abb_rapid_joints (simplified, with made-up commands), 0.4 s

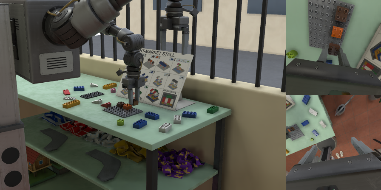R joints 133 40 -116 116 -79 30 162, 460 -292 363, 0 0 -100, 0 -100 0, 110. L joints 89 6 -114 84 -65 1 87, 527 73 58, 0 0 -100, 99 15 0, 31. Torso joints 755. Base. Camera -402 -1291 560, 56 78 -27, 81 -59 0
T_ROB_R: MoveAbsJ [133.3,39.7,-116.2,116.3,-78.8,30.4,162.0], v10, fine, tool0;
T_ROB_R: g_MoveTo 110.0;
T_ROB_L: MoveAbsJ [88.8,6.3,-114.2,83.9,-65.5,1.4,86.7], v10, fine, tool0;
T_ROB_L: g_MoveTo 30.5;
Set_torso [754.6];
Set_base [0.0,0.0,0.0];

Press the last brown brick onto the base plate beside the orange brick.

T_ROB_R: MoveAbsJ [133.3,39.7,-116.2,116.2,-78.8,30.4,161.9], v10, fine, tool0;
T_ROB_L: MoveAbsJ [88.4,6.1,-114.4,83.3,-65.3,1.1,86.6], v10, fine, tool0;
T_ROB_L: g_MoveTo 0.0;
